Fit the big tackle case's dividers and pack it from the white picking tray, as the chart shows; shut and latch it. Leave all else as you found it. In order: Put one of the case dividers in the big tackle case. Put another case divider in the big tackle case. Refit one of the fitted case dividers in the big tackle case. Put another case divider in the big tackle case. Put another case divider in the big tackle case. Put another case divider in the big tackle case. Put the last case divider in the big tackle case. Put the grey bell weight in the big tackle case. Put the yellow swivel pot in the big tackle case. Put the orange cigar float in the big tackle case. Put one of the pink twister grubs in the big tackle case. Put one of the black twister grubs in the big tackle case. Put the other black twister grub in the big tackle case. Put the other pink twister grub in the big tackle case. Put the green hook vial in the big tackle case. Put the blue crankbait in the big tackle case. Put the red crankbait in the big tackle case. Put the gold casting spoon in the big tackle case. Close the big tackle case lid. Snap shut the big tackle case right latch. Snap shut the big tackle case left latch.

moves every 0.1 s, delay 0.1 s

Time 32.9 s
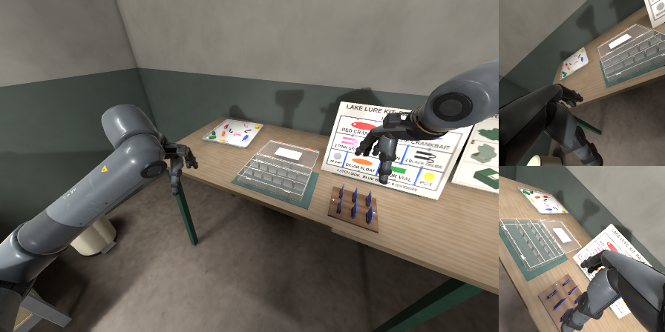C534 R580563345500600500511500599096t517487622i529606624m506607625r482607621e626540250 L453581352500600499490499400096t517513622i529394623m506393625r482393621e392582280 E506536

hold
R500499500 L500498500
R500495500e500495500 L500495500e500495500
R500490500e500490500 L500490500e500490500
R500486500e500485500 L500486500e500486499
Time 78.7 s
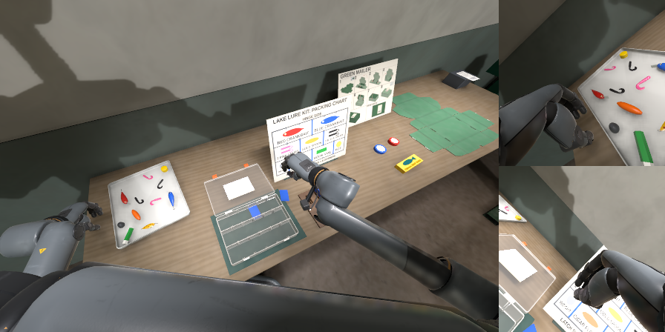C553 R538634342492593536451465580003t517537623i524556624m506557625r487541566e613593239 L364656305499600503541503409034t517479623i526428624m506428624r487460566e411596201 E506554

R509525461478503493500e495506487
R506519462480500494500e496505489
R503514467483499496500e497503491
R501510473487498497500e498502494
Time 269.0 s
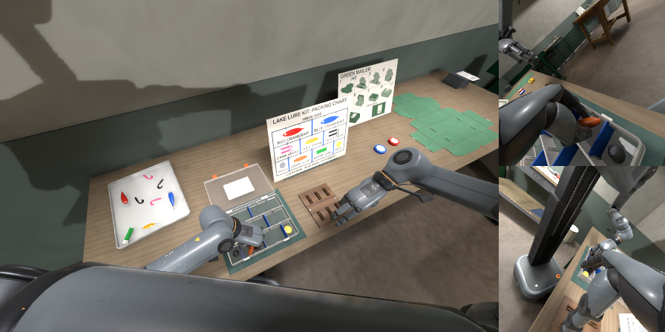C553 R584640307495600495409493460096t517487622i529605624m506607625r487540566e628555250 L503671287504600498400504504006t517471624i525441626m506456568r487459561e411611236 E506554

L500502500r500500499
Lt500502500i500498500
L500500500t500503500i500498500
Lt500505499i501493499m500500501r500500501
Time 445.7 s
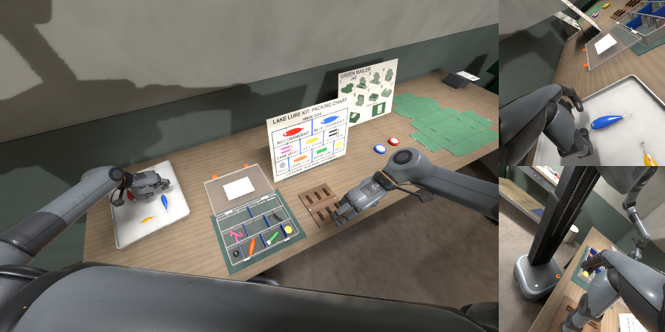C553 R584640307495600495409493460096t517487622i529605624m506607625r487540566e628555250 L405668339500600499428500431018t517478608i526430608m506456575r487460566e383583244 E506554

L507524492t499500500i500500501r500500501
L503521496t500501500
L501515499t500501500i500499500
L501511500
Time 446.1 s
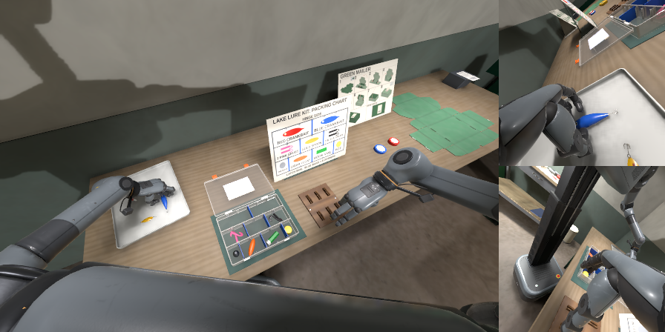C553 R584640307495600495409493459096t517487622i529605624m506607625r487540566e628554250 L407678336500600499428500431018t517477608i526430609m506456575r487460567e385588244 E506554

L500506500
hold
hold
hold
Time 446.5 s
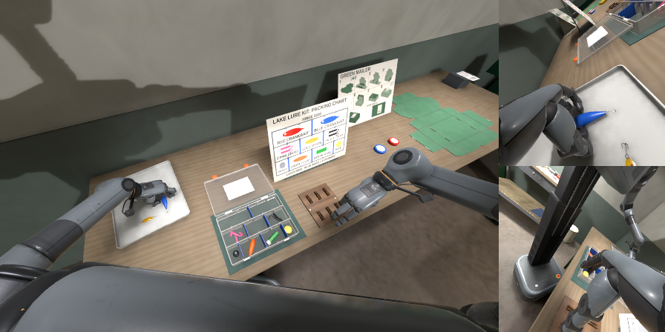C553 R584640307495600495409493460096t517487622i529605624m506607625r487540566e628554250 L407679336500600499428500431018t517477607i526430609m506456575r487460567e386589244 E506554

hold
hold
Li500500501
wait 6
Lt500500501
Li500499501
hold
hold
Lt500498500i500503500
Lt500495500i499505500
hold
Li500505500
Li500505500
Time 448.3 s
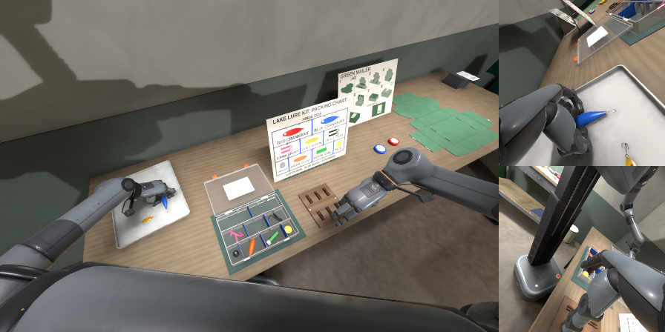C553 R584640307495600495409493460096t517487622i529605624m506607625r487540566e628555250 L407679336500600499428500431012t517474607i526434609m506456575r487460567e386589244 E506554

Lt500499500i500505500
Lt500498500i500505500
Lt500501500i500501500r500500499
Lt501498499i500502499m500500497r500500497
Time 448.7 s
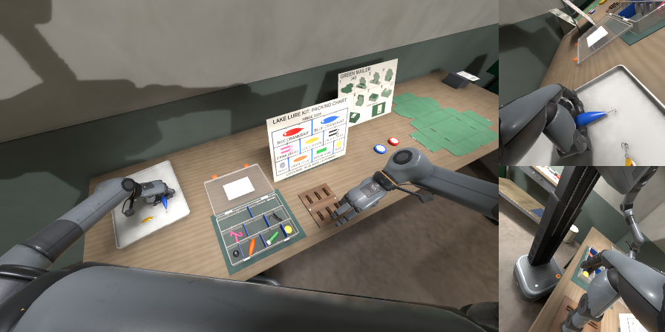C553 R584640307495600495409493460096t517487622i529605624m506607625r487540566e628555250 L407679336500600499428500431008t517472607i525439609m506456575r487460567e386589244 E506554

hold
Lt501496499i500503499m500500497r500500497
Lt500497499i500504499m500500497r500500497
hold
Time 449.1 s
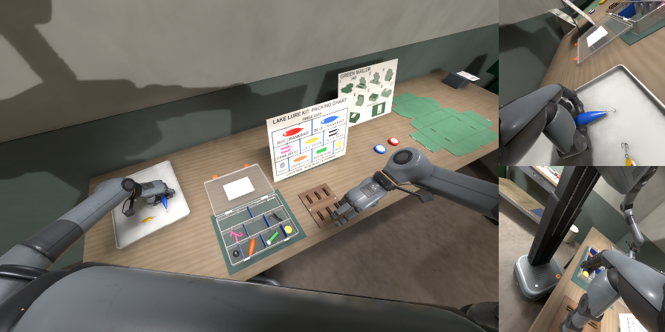C553 R584640307495600495409493460096t517487622i529605624m506607625r487540566e628554250 L407679336500600499428500431007t518471607i525439608m506456572r487460564e386589244 E506554

Lm500500497r500500497
hold
Lm500500497r500500497
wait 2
Lm500499498r500499499
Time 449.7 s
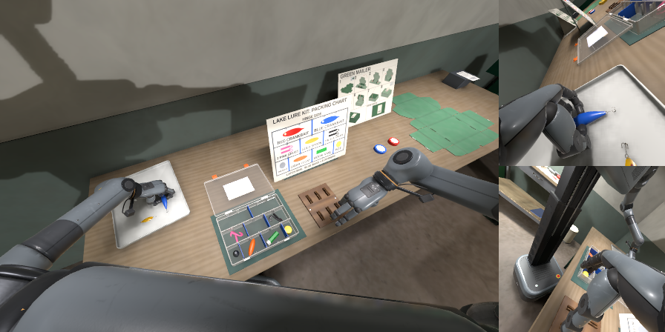C553 R584640307495600495409493460096t517487622i529605624m506607625r487540566e628554250 L407679336500600499428500431007t517471607i525439609m506456566r487460559e386589244 E506554

hold
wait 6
L500497500
L500491500
L500482500
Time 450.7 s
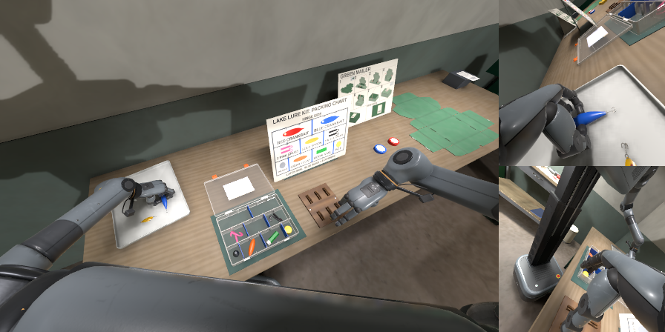C553 R584640307495600495409493460096t517487622i529605624m506607625r487540566e628555250 L407679336500600499428500431007t517471607i525440609m506455565r487459558e386589244 E506554

L500473499500499500500t500497499i500504498r500499500
L504463499498494498500
L510459499495489497500
L525466497493485496500
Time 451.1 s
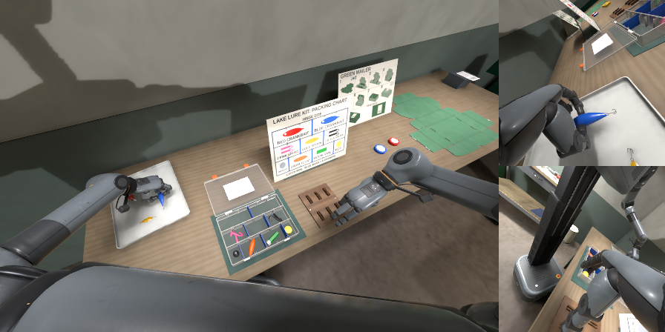C553 R584640307495600495409493460096t517487622i529605624m506607625r487540566e628555250 L408668336501600498430500428007t517471607i525440608m506455565r487458558e383583241 E506554

L540476496492483494500
L550488494492482493500
L553495494493481493500
L553498494494481493500
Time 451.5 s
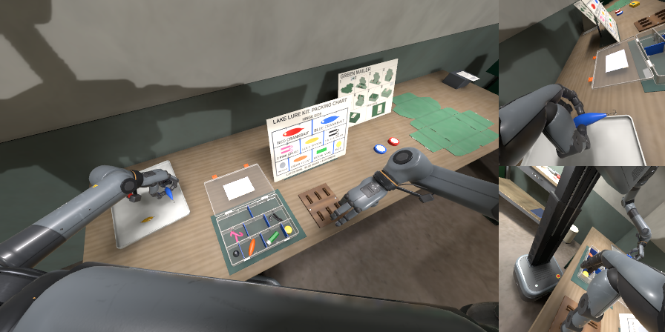C553 R584640307495600495409493460096t517487622i529605624m506607625r487540566e628555250 L423657334510599489449496414006t516471607i525441608m506455565r487458558e382582238 E506554

L553499494494481492500
L552500494495481491500
L552500493495482491500
L553499493496482491500
